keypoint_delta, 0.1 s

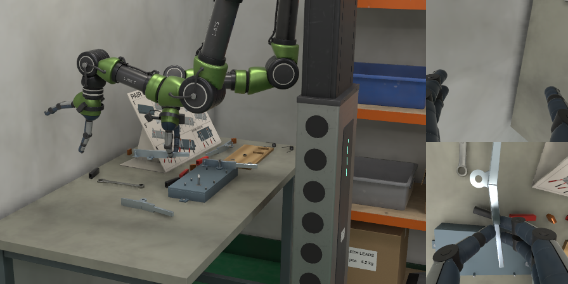R -135 639 2084, 0 99 13, 16 -12 98, 1, tips 0 -9 144, 12 9 147, -12 9 146. L -438 527 1947, -65 71 28, 65 71 -28, 126, tips 0 75 145, 12 -74 147, -12 -74 147. Base. Camera 1549, 0 28 96, 100 0 0

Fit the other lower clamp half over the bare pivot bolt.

R569496456497498509496499500t500533477i500470482m500472483 L499500500501500501501501501
